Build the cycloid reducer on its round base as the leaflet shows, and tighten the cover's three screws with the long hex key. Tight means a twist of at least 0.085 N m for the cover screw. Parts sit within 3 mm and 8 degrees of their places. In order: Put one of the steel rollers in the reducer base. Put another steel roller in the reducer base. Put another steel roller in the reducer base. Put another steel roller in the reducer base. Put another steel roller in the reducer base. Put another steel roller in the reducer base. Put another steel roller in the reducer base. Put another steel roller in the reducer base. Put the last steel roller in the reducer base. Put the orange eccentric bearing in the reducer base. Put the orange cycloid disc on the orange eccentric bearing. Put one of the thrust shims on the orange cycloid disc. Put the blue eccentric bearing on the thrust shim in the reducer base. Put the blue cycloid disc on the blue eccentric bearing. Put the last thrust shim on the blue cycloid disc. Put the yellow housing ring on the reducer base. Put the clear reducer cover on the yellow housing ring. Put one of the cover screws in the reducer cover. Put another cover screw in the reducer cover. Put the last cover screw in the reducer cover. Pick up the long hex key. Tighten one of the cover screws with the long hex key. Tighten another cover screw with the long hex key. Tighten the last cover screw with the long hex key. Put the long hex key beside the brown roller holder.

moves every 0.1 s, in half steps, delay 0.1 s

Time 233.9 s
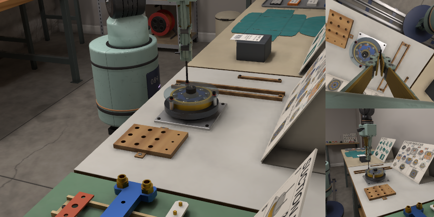C525 R513604566500600500523500597004e482441648

R500502500499584499500
R500502500500584500500
R500502500500574500500
R499502499500544500500
hold
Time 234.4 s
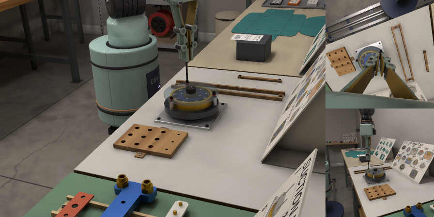C525 R513604566499600500582501557004e482441648

hold
hold
R500496500
R500490500500498500500
R500488500500488500500
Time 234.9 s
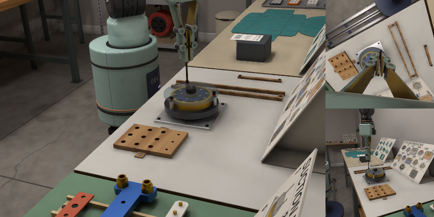C525 R513604566500600500586500551004e482441648

R500490500500474500500
R500494500500448500500
R500496500500426500500
R501500499500416500500
R501500499500416500500
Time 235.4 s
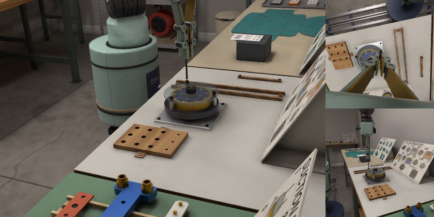C525 R513602566500600500563500577004e481440650

R500500500501416501500
R499500501500414500500
R500500500500414500500
R500500500500416500500
R500500500500416500500
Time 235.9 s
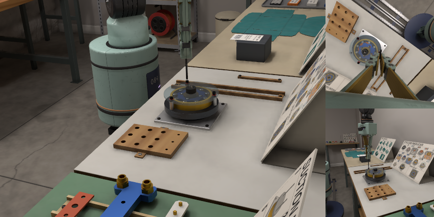C525 R513602566500600500491500600004e481440650

R500500500500414500500
R500498500500414500500
R500500500501414501500
R500500500501416501500
R500500500500416500500
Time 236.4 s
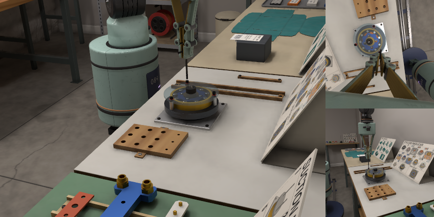C525 R513602566500600500424500565004e481440650

R500500500500414500500
R500500500500414500500
R500500500500414500500
R500500500500414500500
R499500499500416500500
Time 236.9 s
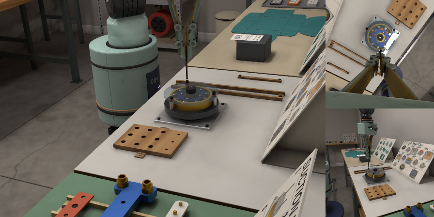C525 R513602566500600500400500493004e481440649

R499500499500416500500
R500500500500414500500
R500500500500414500500
R500500500500414500500
R500500500500414500500
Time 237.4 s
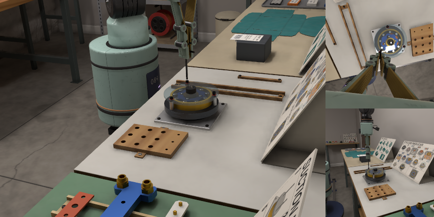C525 R513602566500600500433500426004e481440649

R500500500500416500500
R500500500500414500500
R500500500500414500500
R500500500500414500500
R500500500500416500500
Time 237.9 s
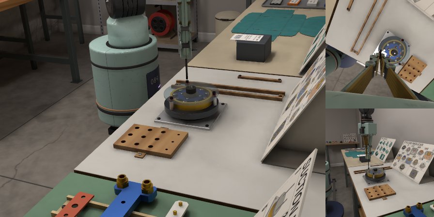C525 R513602566500600500505500400004e481440649

R500500500500414500500
R500500500500414500500
R500500500500414500500
R500500500500416500500
R501500499500430500500
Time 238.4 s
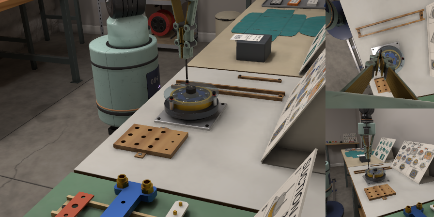C525 R513602566500600500573500432004e481440649

R500502500500462500500
R500506500
R500508500
R500508500
R500508500
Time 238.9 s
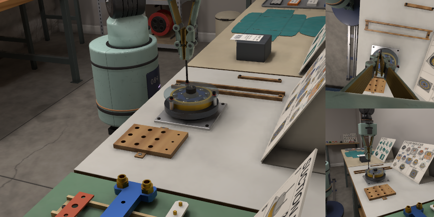C525 R513603566500600500591500459004e481441649

R500506500
R500504500500498500500
hold
hold
R500502500500534500500
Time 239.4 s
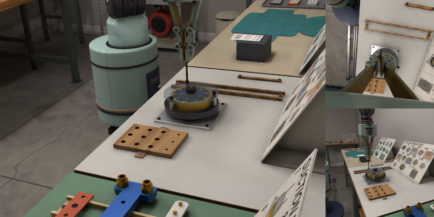C525 R513604566500600500591500460004e482441648

R500502500500568500500
R500502500500586500500
R500502500499586501500
R500502500500584500500
R500502500500584500500
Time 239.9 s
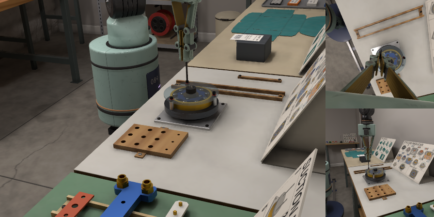C525 R513604566500600500557500418004e482441648

R500502500500584500500
R500502500500584500500
R500502500500584500500
R499502501499584499500
R500502500500586500500
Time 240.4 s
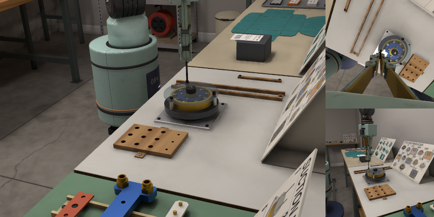C525 R513604566500600500485500401004e482441648

R500502500500586500500
R500502500500584500500
R499502501500584500500
R500502500500584500500
R500502500500584500500
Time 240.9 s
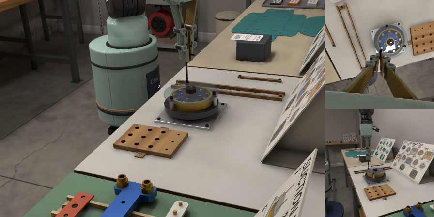C525 R513604566500600499421500439004e481441648

R500502500500584500500
R500502500500584500500
R500502500500584500500
R500502500500584500500
R500502500500584500500
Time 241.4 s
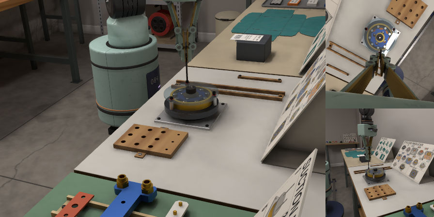C525 R513604566500600500401500511004e482441648

R500502500501584499500
R500502500501584499500
R500502500500586500500
R500502500500584500500
R500502500500584500500
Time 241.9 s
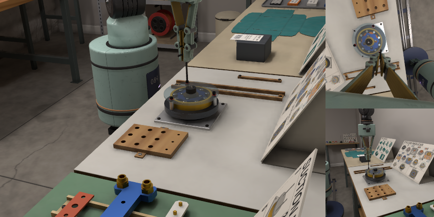C525 R513604566500600499436501577004e482441648

R500502500500584500500
R500502500500584500500
R500502500500584500500
R500502500501584499500
R500502500500584500500
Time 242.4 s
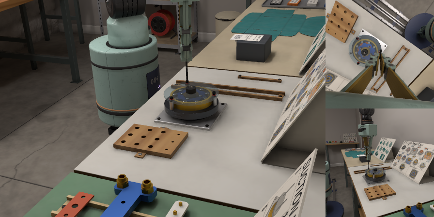C525 R513604566500600499507501600004e482441648

R500502500500584500500
R500502500500584500500
R500502500500584500500
R500502500500574500500
R500502500500544500500
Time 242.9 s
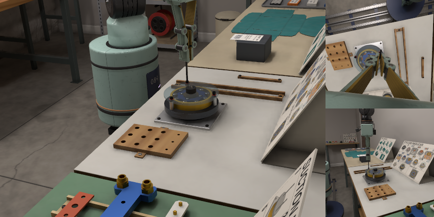C525 R513604566500600500574500567004e482441648

hold
hold
R500496500500500500500
R500492500500498500500
R500488500500488500500
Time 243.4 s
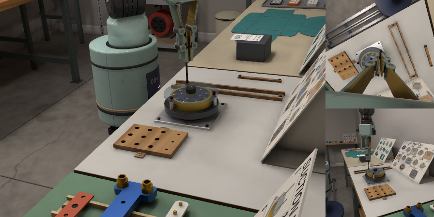C525 R513604566500600500586500551004e482441648

R500490500500474500500
R500494500500448500500
R500496500500428500500
R500498500501416501500
R500500500501416501500
